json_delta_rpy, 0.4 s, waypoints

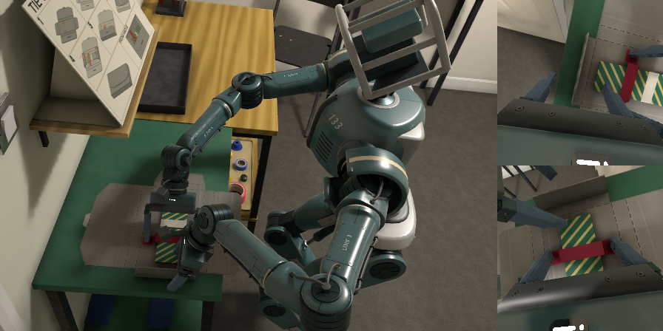R 479 243 18, -5 60 -80, 100 9 0, 108. L 445 338 39, 40 7 -91, 10 -99 -4, 87. Base. Camera 311 910 989, 0 -71 -71, -99 -10 10

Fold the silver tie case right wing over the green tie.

{"right": {"position": {"x": -1.1, "y": -27.1, "z": 29.9}, "rotation": {"roll": -3.8, "pitch": 1.7, "yaw": -7.4}, "grip": 0.96}, "left": {"position": {"x": -22.5, "y": -11.1, "z": -20.1}, "rotation": {"roll": 0.6, "pitch": 1.7, "yaw": 0.0}}}
